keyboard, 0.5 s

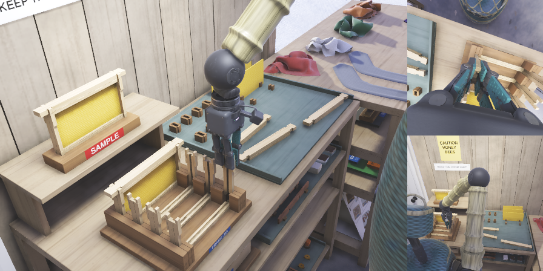R 26 584 789, 0 100 -1, -59 -1 -81, 10. Base. Camera 1614, -3 55 84, 100 5 0

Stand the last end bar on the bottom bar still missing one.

> f29 s1 x10
